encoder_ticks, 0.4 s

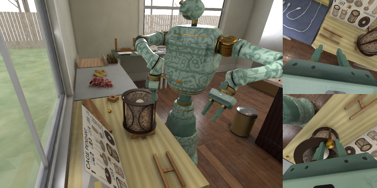R joints 95 -3 -105 60 -108 93 -89, 512 39 269, 0 0 -100, 84 54 0, 35. L joints 68 78 -77 118 -132 53 14, 484 337 283, 59 -22 -78, -35 -94 0, 47. Torso joints 428. Base. Camera 1152 499 698, -68 -58 -45, -66 75 2
3134,2012,853,2726,816,3111,1035,35,2817,2941,1169,3393,549,2652,2204,47,428,0,0,2048

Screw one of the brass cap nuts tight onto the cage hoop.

3154,2008,816,2731,864,3082,471,35,2817,2941,1169,3393,549,2652,2204,47,428,0,0,2048
